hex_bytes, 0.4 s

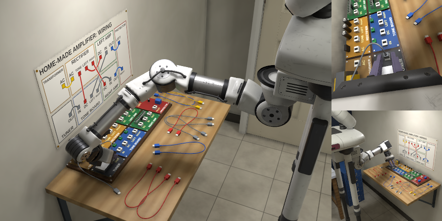R -231 912 961, 30 72 62, 90 0 -43, 25. Base. Camera 959, -2 59 81, 100 3 0

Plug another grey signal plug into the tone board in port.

82381073D8127907EBC68800800800
